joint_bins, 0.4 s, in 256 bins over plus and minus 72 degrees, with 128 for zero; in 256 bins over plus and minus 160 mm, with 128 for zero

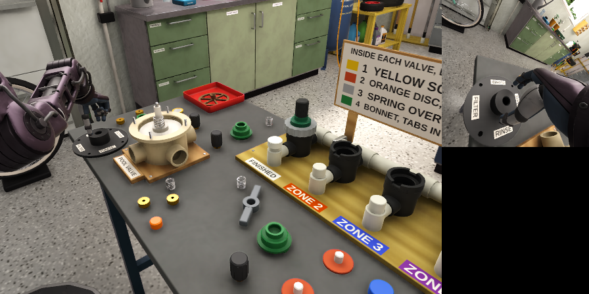R joints 7 26 -42 111 17 -62 12, 388 -32 61, -1 0 -100, 81 59 -1, 66, tips 13 0 104, 20 78 105, 5 79 105, -8 34 55, -18 33 50. Torso joints 820. Base. Camera -13 -812 471, 65 55 -53, 62 -78 -5

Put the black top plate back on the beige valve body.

128 127 128 126 128 129 128 210 128 128 128 128 128 128 128 128 128 128 128 128 128 128 128 128 128 128 128
